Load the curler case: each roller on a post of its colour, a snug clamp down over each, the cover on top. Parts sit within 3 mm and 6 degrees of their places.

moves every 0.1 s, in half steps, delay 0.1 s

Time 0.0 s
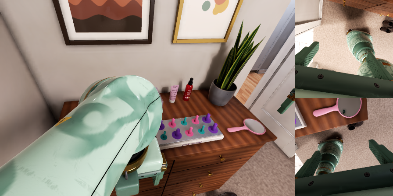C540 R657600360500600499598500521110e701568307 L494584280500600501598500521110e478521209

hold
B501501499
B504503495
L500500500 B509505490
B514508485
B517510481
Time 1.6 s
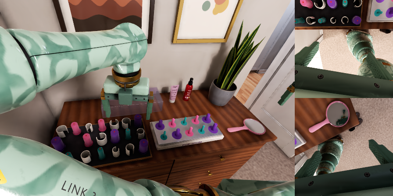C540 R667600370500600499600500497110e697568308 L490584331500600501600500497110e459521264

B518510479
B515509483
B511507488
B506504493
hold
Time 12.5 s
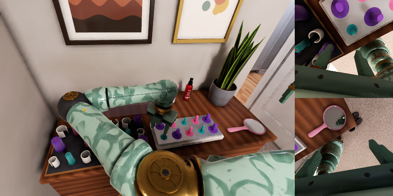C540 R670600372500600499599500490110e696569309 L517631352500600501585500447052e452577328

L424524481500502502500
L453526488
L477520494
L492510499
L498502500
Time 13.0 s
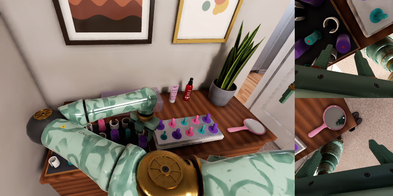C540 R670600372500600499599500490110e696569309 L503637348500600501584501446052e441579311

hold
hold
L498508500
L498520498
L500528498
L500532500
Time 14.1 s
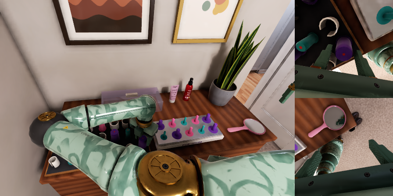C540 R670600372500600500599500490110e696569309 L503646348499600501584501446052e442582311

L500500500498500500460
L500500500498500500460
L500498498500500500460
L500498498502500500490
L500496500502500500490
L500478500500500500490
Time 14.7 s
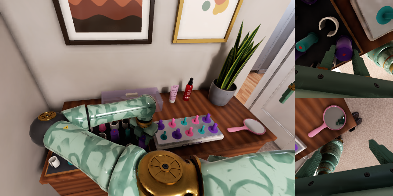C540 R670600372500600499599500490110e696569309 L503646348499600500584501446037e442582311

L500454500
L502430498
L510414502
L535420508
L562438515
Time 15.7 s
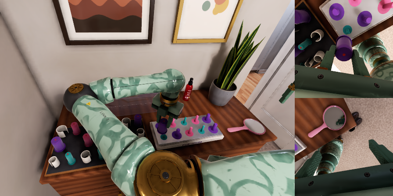C540 R670600372500600499599500490110e696569309 L527621354499600500584501446037e458572334

L603500526
L603500524
L603500526e596502543
L603500526e597506535
L601502526e599504527
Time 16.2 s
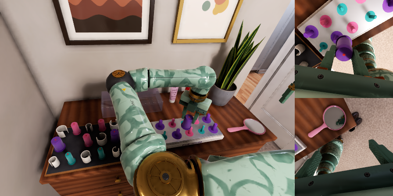C540 R670600372500600500599500490110e696569309 L555621362499600500584501446037e485570350

L601500526e600504519
L603500526
L601502526
L593506524
L570510518
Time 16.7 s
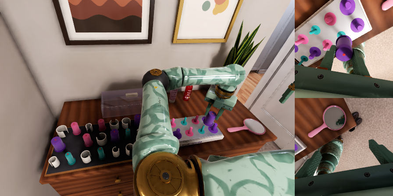C540 R670600372500600499599500490110e696568309 L584621369499600499584500446037e514570355

L545510512
L521506506
hold
hold
hold
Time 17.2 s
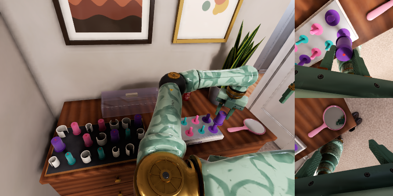C540 R670600372500600499599500490110e696568309 L595623372500600500584500446037e525572353

hold
hold
L500508502
L499516504
L500516502
L500514502
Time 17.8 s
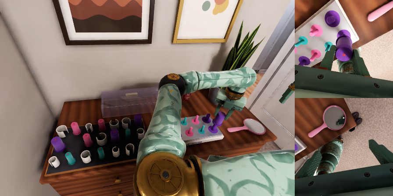C540 R670600372500600499599500490110e696568309 L595625372500600500584500446037e525573353

L500518500
L500524500
L500532498
L500538498
L500536498
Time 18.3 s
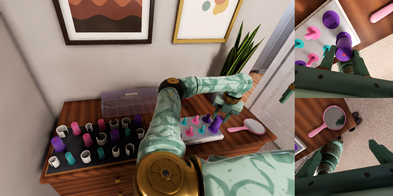C540 R670600372500600499599500490110e696568309 L595633373500600500584500446037e526577353

L500530498
L500522500
L500514498
L500506498
hold
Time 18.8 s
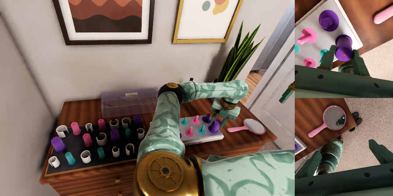C540 R670600372500600500599500490110e696568309 L595639373500600500584500446037e526582353

hold
L500502498500500500513
hold
hold
hold
L500486500
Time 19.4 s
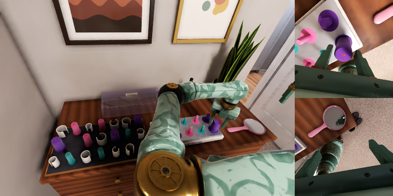C540 R670600372500600499599500490110e696569309 L595640373500600500584500446050e526582353

L500466500
L494448499e493474503
L486436500
L463440504500500500503
L432454507
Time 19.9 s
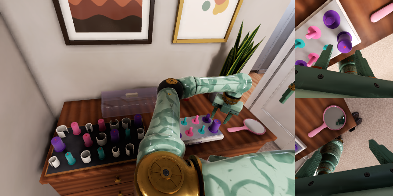C540 R670600372500600499599500490110e696569309 L594629373500600500584500446050e524577354

L410472507
L397488507
L395496508
L395498510e405508486
L395500508e408510480
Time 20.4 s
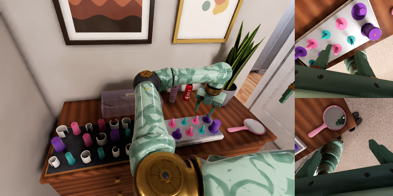C540 R670600372500600499599500490110e696569309 L570622375501600501584500446053e501572354

L395502508e411508475
L395500508e418508472
L397500509
L397502509
L395500508
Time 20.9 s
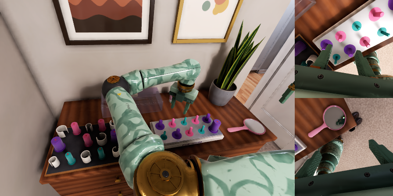C540 R670600372500600499599500490110e696569309 L541622377500600501584500446053e476574346

L395500508
L397500509
L399506509
L401514509
L412530507
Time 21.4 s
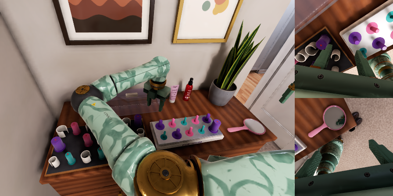C540 R670600372500600500599500490110e696569309 L512623380500600500584500446053e458576333

L428552506
L451560504
L477550502
L494532501
hold
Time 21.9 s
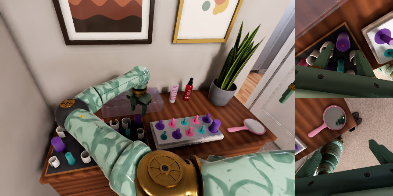C540 R670600372500600499599500490110e696569309 L495635381500600500584500446053e450582325

hold
L500498498
hold
L500504498
L498514498
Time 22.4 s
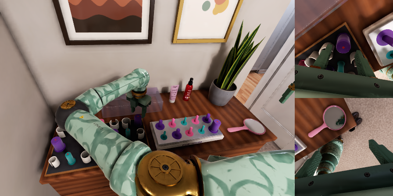C540 R670600372500600500599500490110e696569309 L495637381500600500584500446053e450583325

L498524498
L498532498
L500530500
L500522500
L500514498
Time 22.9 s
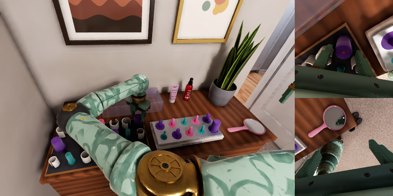C540 R670600372500600499599500490110e696569309 L495644381500600500584500446053e451586324

hold
hold
L500498500500500500460
L500500500500500500460
L500500500500500500460
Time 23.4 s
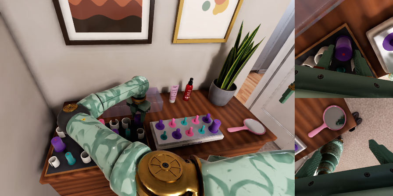C540 R670600372500600500599500490110e696569309 L495646381500600500584500446037e451586324

L500500498500500500490
L500496498500500500490
L498478500500500500490
L500454500
L506432499
L518420501
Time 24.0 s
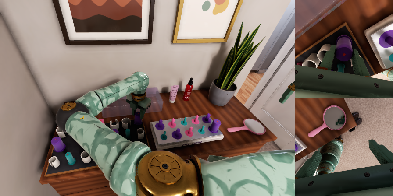C540 R670600372500600499599500490110e696569309 L495639381500600500584500446037e450584324

L546428504
L574446505
L592466506
L602482507
L602492507
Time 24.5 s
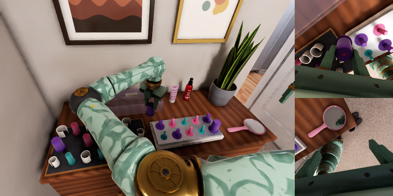C540 R670600372500600499599500490110e696569309 L513624383500600500584500446037e458577334

L602498507
L604500508e577502548
L604498508e578502542
L605498506e581498536
L602498507e590498534
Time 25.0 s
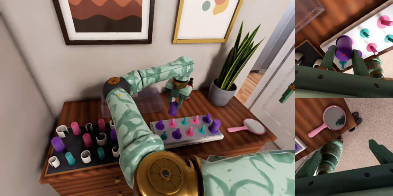C540 R670600372500600499599500490110e696569309 L542623385500600500584500446037e479576348

L602500507
L604500508
L604500508
L602500507
L600502509
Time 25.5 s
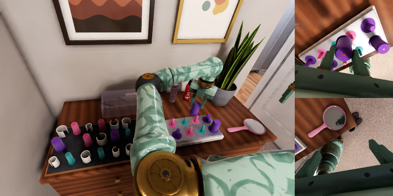C540 R670600372500600499599500490110e696568309 L572624387499600499584500446037e505574354

L594504508
L572506506
L546508504
L520506501
hold
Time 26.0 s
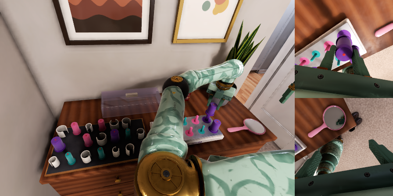C540 R671600372500600500599500490110e696568309 L591625389500600500584500446037e529575353

hold
hold
L498502500
L496508499
L496516499
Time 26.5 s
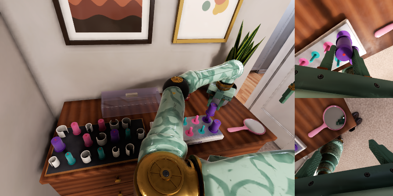C540 R670600372500600499599500490110e696568309 L591626389500600500584500446037e529575353

L498524500
L498532498
L500536498
L500536500
L500532498
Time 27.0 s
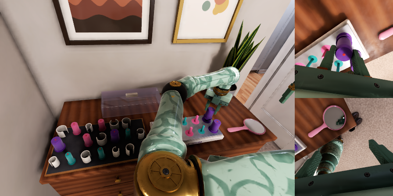C540 R670600372500600499599500490110e696569309 L591635389500600500584500446037e529580353

L500522498
L500514500
hold
hold
hold
L498502498500500500513
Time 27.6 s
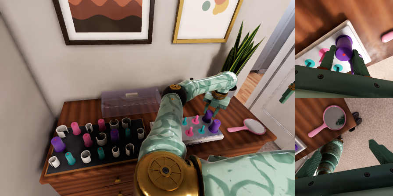C540 R670600372500600500599500490110e696568309 L591639389500600500584500446037e529583352

hold
hold
L500498500
L500486500
L500464498
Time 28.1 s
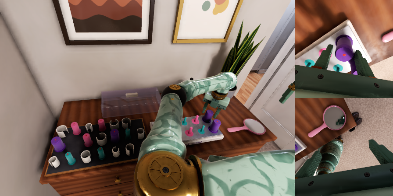C540 R670600372500600499599500490110e696569309 L591640389500600500584500446050e529584352

L489448496
L471440491
L444448484500500500486
L417464476
L400482471
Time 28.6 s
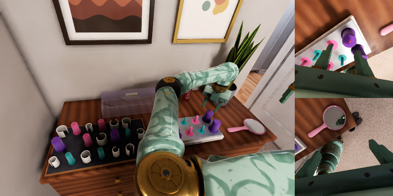C540 R671600372500600499599500490110e696569309 L585627387500600501584500446045e520576354

L394494470
L394498470e391504485
L394500470e396506478
L394500470e396504468
L394500468e399502460
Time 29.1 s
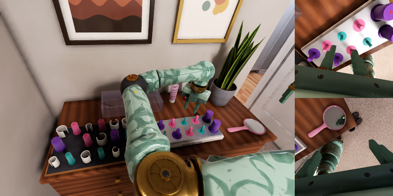C540 R670600372500600499599500490110e696569309 L556624379500600501584500446036e490575352

L394500468e406502455
L394502470
L394500470
L394500470
L394500470
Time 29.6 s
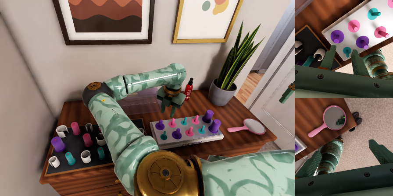C540 R670600372500600499599500490110e696569309 L527624371500600501584500446036e463576338

L394500470
L394504470
L396508470
L403520471
L415542475
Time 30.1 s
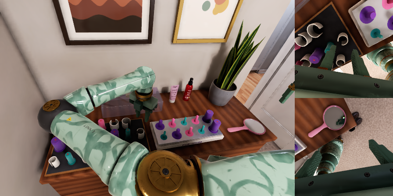C540 R670600372500600499599500490110e696569309 L498625363500600501584500446036e444576316

L438552483
L467548490
L490534496
L498514498
hold
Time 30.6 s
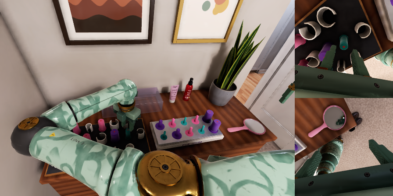C540 R670600372500600499599500490110e696569309 L484637359500600500584500446036e438578303

hold
L500508500
L500520500
L500528498
L500532498
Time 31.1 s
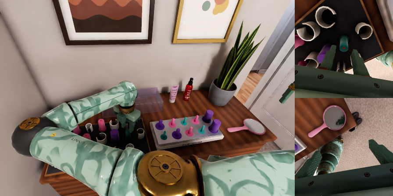C540 R670600372500600500599500490110e696569309 L484639359500600500584501446036e438579304

L500528500
L500518500
L500508498
hold
hold
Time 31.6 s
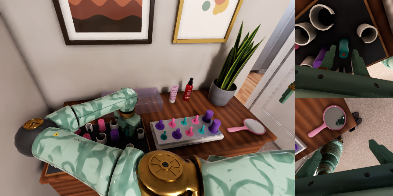C540 R670600372500600499599500490110e696569309 L484646359499600500584501446036e438581304

L500500500500500500464
hold
hold
hold
L500496500
L500478500
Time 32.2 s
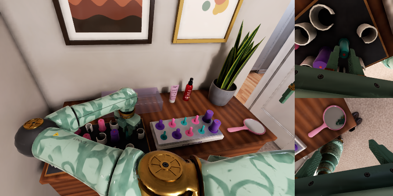C540 R670600372500600500599500490110e696569309 L484646359499600500584501446021e438581304

L500456498
L506434499
L516422501
L544430504
L572446508
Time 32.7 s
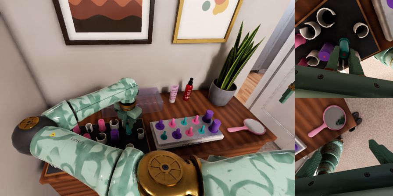C540 R670600372500600500599500490110e696569309 L486632359500600501584501446021e438578304

L590466509
L598482509
L602492509
L602496509
L602498509
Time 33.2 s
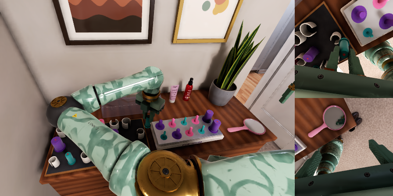C540 R670600372500600499599500490110e696568309 L510624362499600500584501446021e450577324

L602500509
L602500509
L602500511
L602500511
L600500509
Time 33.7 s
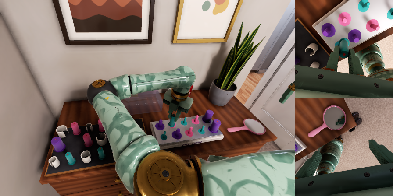C540 R670600372500600500599500490110e696568309 L539623365499600500584501446021e471575343

L602498509
L602500511
L598504511e591506524
L592504510e586510517
L570508508
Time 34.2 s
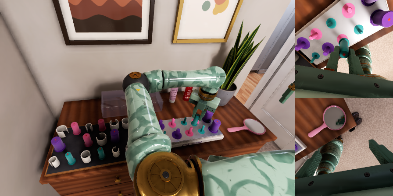C540 R670600372500600500599500490110e696569309 L567624368499600500584501446021e497573353

L544510505
L520506501
hold
hold
hold
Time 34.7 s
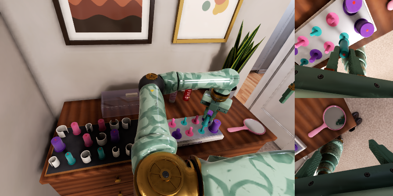C540 R670600372500600500599500490110e696569309 L578626369500600500584500446021e508575355

hold
hold
L500502498
L500508498
L500516498
L500524498
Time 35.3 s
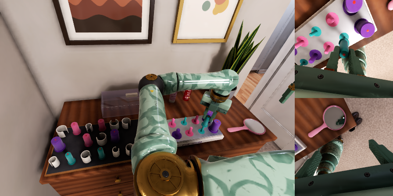C540 R670600372500600499599500490110e696569309 L578627369500600500584500446021e508575355

L500532498
L500538500
L500536500
L500532500
L500524498
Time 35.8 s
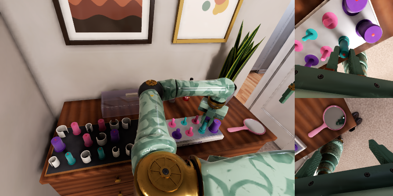C540 R670600372500600499599500490110e696569309 L578636369500600500584500446021e508581355

L500514498
L500506498
hold
hold
L500502500500500500513
hold
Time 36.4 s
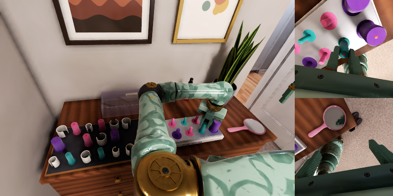C540 R670600372500600500599500490110e696569309 L578639369500600500584501446021e508584354

L500500498
hold
L498486498
L498466500
L496452499
